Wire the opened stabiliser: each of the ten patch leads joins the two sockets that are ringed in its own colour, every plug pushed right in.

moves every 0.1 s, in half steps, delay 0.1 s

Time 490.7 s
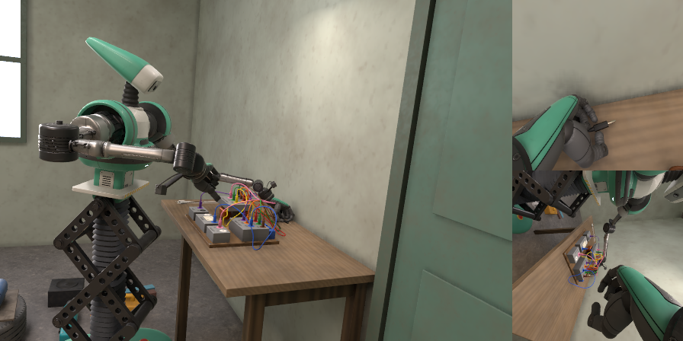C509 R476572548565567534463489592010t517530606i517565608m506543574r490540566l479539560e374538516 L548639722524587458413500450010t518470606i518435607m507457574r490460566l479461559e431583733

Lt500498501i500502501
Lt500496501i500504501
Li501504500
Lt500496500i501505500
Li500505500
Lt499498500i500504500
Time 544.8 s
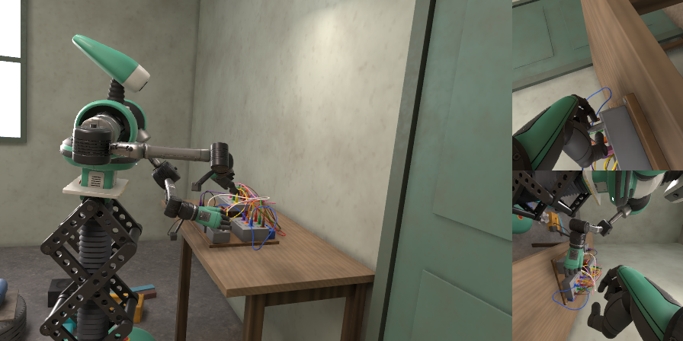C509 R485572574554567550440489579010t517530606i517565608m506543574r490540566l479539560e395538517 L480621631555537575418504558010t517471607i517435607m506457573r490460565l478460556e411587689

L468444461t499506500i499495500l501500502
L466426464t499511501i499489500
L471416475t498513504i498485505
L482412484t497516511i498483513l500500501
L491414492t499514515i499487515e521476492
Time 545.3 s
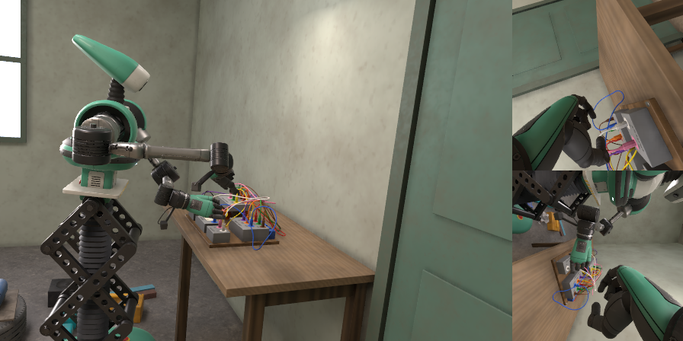C509 R485572574554567550440489579010t517530606i517565608m506543574r490540566l479539560e395538517 L472606622555537575418504558025t516480608i516424609m506456574r490460566l479460559e411586683

L495420497e523474493
L498434499
L500454500
L500474500t500501500
L500488500
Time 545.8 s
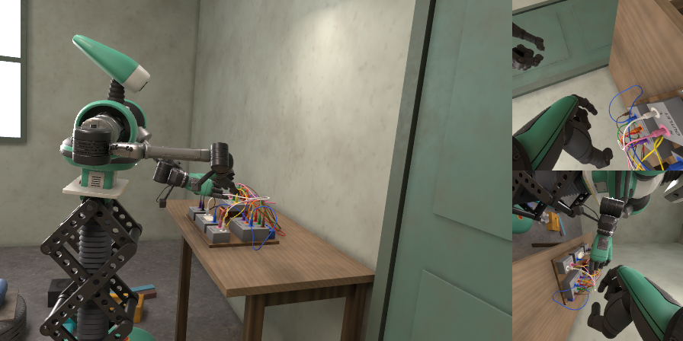C509 R485572574554567550440489579010t517530606i517565608m506543574r490540566l479539560e395538517 L471588621555537575418504558046t515494623i515411624m506456574r490460566l479460559e416580682

L500496500
hold
hold
hold
hold
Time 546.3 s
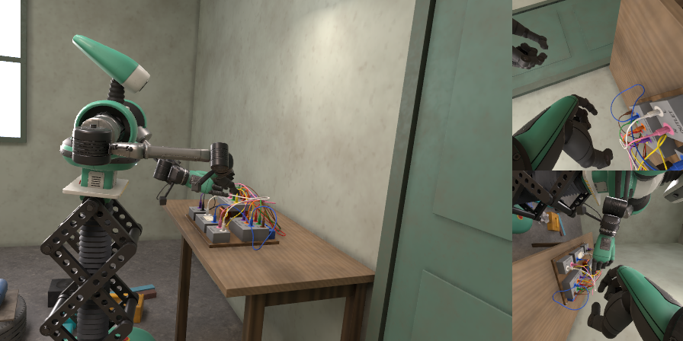C509 R485572574554567550440489579010t517530606i517565608m506543574r490540566l479539560e395538517 L471586621555537575418504557047t515496623i515411624m506456574r490460566l479460559e416580681

hold
hold
hold
hold
hold
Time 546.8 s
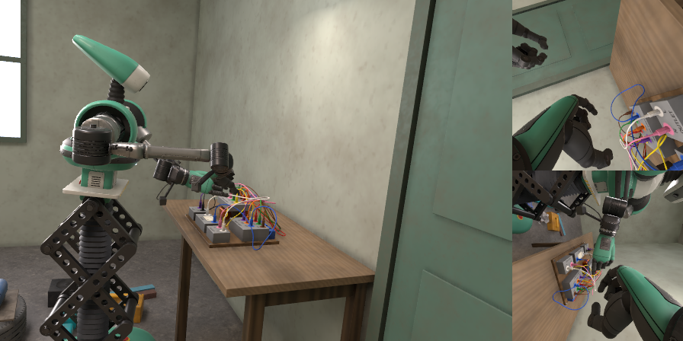C509 R485572574554567550440489579010t517530606i517565608m506543574r490540566l479539560e395538517 L471586621555537575418504557047t515496623i515411624m506456574r490460566l479460559e416580681

done
